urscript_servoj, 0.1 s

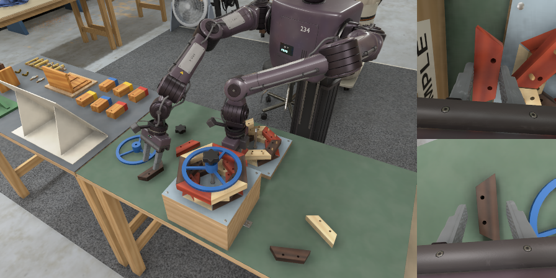R joints 94 3 -127 34 -50 17 -47, 762 -137 60, 40 1 -91, 2 -100 0, 52. L joints 106 13 -122 80 -65 20 -97, 545 74 61, 1 0 -100, -96 -29 -1, 32. Torso joints 710. Base. Camera 1103 593 822, -49 -58 -65, -73 68 -5
servoj([1.6386, 0.0537, -2.2218, 0.5989, -0.8655, 0.2985, -0.8177]) # right
rq_move(135) # right
servoj([1.8541, 0.2314, -2.1210, 1.3973, -1.1369, 0.3410, -1.6844]) # left
rq_move(181) # left
set_torso([0.710])
set_base([0.000, 0.000, 0.0000])

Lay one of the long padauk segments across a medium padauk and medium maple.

servoj([1.6366, 0.0514, -2.2234, 0.5950, -0.8652, 0.3002, -0.8182]) # right
servoj([1.8862, 0.2443, -2.1031, 1.4258, -1.1644, 0.3583, -1.6770]) # left
rq_move(255) # left
